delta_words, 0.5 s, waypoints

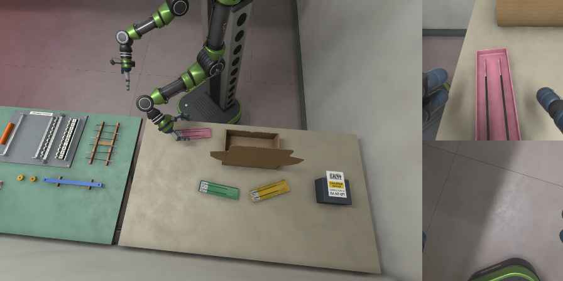R -536 1016 787, -35 90 -26, -35 14 93, 126, tips 0 -75 146, 12 74 147, -12 74 147. L -127 915 409, 79 62 5, -5 15 -99, 86, tips 0 52 145, 12 -51 147, -12 -51 147. Base. Camera 995, -1 94 35, 100 1 0

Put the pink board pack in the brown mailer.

R right 0 tipaway 0 L right 30 down 62 away 1 tipaway 0 open 1t500500500i500500500m500500499 B500500500
